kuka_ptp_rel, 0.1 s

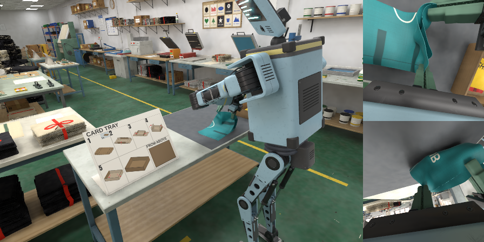R joints 57 33 -60 86 -78 65 118, 444 -58 909, -16 77 -62, -99 -13 9, 2. L joints 74 7 -95 109 -137 84 -68, 332 -80 888, 30 -18 -94, 12 -97 22, 2. Torso joints 505. Base. Camera -525 1073 1474, 71 -58 -40, -64 -76 -5

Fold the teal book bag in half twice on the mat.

R: PTP_REL {A1 1.33, A2 -0.87, A3 -1.31, A4 1.27, A5 -2.24, A6 -0.53, A7 3.17}
R: GRIP(4.1)
L: PTP_REL {A1 -0.60, A2 3.92, A3 0.52, A4 3.64, A5 -1.47, A6 -2.71, A7 0.40}
L: GRIP(0.0)
